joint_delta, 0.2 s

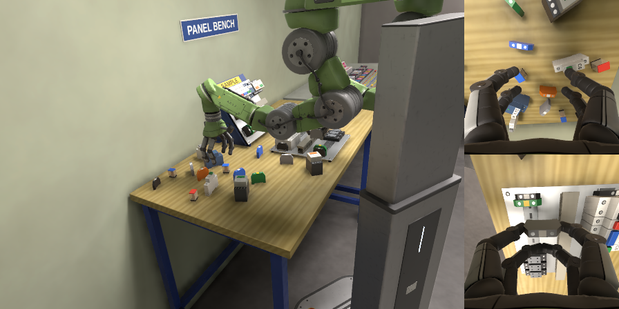R joints -16 -42 82 71 123 143 110, 394 -107 104, 1 0 -100, 87 49 1, 48, tips 18 -31 146, 18 34 146, -18 5 139, -18 -5 139. L joints 26 -29 86 53 56 -142 -38, 420 363 120, 1 -1 -100, -38 92 -1, 73, tips 18 45 146, 18 -44 147, -18 -44 146, -18 44 147. Torso joints 803. Base. Camera -576 737 614, 83 -36 -42, -44 -89 -10

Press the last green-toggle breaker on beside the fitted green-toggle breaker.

R487453505541495510501485t500547475i500435457m500468476r500532476 L573531483474476525532501t500500500i500500500m500500500r500500500 B500500500
